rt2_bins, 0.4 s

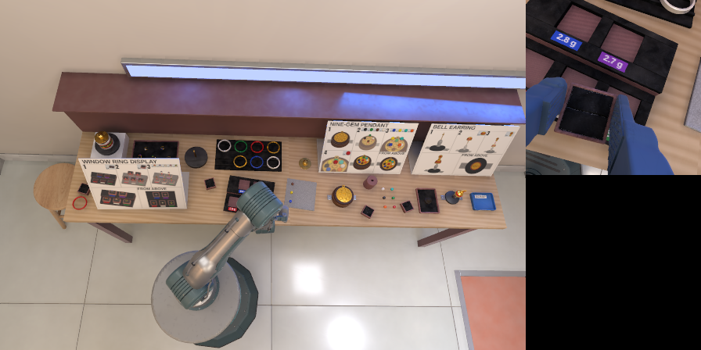R 426 -207 71, 53 10 -84, 13 -99 -4, 48. Base. Camera -17 -205 1630, 36 0 -93, 12 -99 4

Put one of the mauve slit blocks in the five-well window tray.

0 126 106 129 124 127 100 140 128 128 128
